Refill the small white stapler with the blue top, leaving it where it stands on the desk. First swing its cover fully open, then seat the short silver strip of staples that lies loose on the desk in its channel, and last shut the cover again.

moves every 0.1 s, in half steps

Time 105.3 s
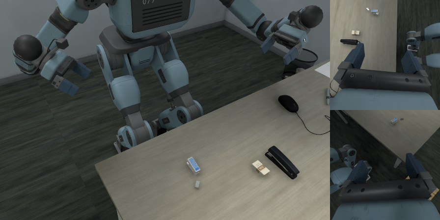C542 R442622415581558487488494401094e362653490 L605614452434561457451509587094e637638557

R500500500500500500482
R516502494488488504500
R540504487468470510500
R558506479454456513500
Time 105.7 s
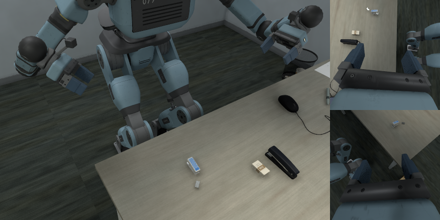C542 R447622413580559489499482402076e361652485 L605613452434561457451509587094e637638557

R566510475446446515500
R566514473444440517500
R566516475444438519500
R564516475446438519500
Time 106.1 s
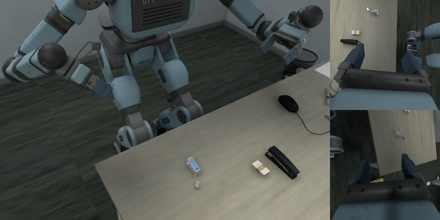C542 R461626408575567497544448427076e361645465 L605614452434561457451509587094e637638557

R560518477448436517500e515460408
R558520477448434517500e525466412
R558522477450434517500e533468414
R556522477452434519500e543474419
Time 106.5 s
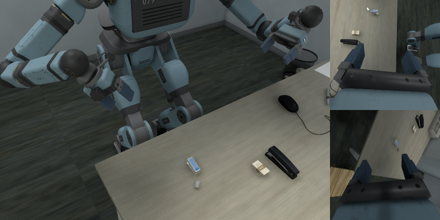C542 R475630402564577504576437482076e366637445 L605614452434561457451509587094e637639557

R554522477452432519500e553484427
R552524477454432519500e559492435
R550524479456432519500e563496441
R550524479456430521500e565496445
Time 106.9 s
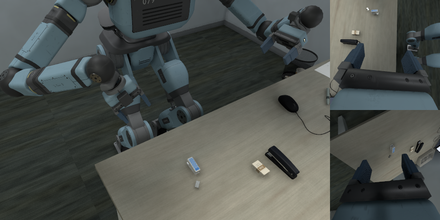C542 R488636397547588504575458551076e378634430 L605614452434561457451509587094e637639557

R550526477458430523500e567496449
R548526477460430523500
R548526477460430525500
R548526477462430528500
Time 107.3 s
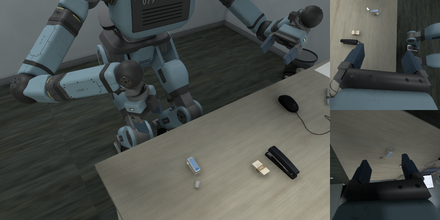C542 R498642392530595497545488588076e393633419 L605614452434561457451509587094e637639557

R546528477464430532500
R544528477464432534500
R546528477466432536500
R546528475468432538500
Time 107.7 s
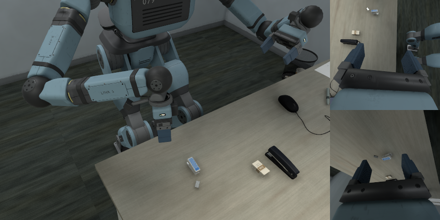C542 R509649386508597479485522596076e408629411 L605614452434561457451509587094e637639557

R546528475467434540500
R546528475469436544500
R546528475469438548500
R546526475471440552500
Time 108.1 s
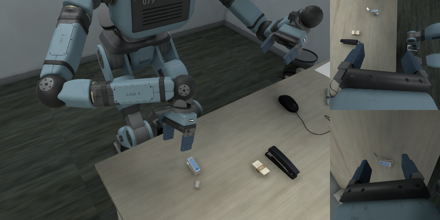C542 R520655380491589456433527569076e422623405 L605614452434561457451509587094e637639557

R546528477471442554500
R546528477473446556500
R546528475473452556500
R544528477481466540500
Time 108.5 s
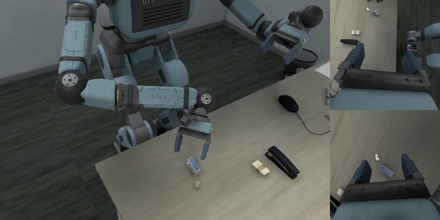C542 R530662374478571433406503534076e439617401 L605614452434561457451509587094e637639557

R540528483494486516500
R534524488498496502500
R526518492
R514512496
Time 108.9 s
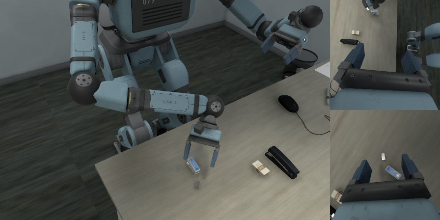C542 R537666372478569431405500530076e448618403 L605614452434561457451509587094e637639557

hold
R500500500
hold
hold
R500500500
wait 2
R498518484510500496460
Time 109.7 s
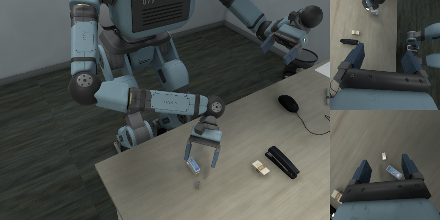C542 R537666372478569431405500530076e448618403 L605614452434561457451509587094e637639557

R496534466518500494460
R495542460520500494460
R496540464520498492460
R498538474516498494476
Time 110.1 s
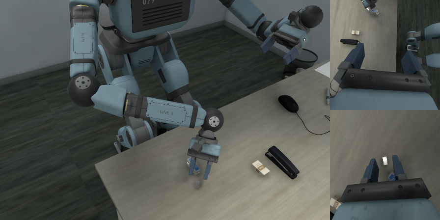C542 R536675364482580442405500530036e447621404 L605614452434561457451509587094e637639557

R498534482
R500528492502500500500
R498520496
R500510498
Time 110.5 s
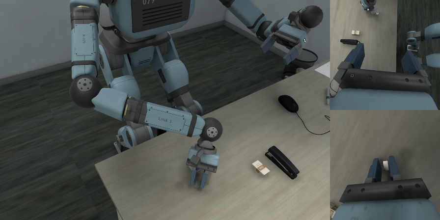C542 R536681361483582445405500530023e448623405 L605614452434561457451509587094e637639557

hold
hold
hold
R498500500500500500496
hold
